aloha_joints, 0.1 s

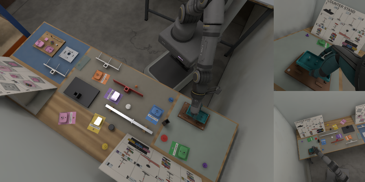R joints -54 26 -5 107 -8 5 48, 394 415 860, -12 38 -92, 95 30 0, 34, tips 13 6 104, 13 67 105, 6 38 53. Torso joints 471. Base. Camera 704 330 1640, -19 -26 -95, -76 65 -2
[-0.939, 0.452, -0.095, 1.861, -0.143, 0.084, 0.836, 0.42, 0.013, 0.006, 0.104, 0.013, 0.067, 0.105, 0.006, 0.038, 0.053, 0.471, 0.000, 0.000, 0.000]

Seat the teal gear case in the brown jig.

[-0.927, 0.463, -0.086, 1.868, -0.142, 0.070, 0.830, 0.23, 0.014, 0.024, 0.103, 0.014, 0.051, 0.102, 0.006, 0.038, 0.053, 0.471, 0.000, 0.000, 0.000]
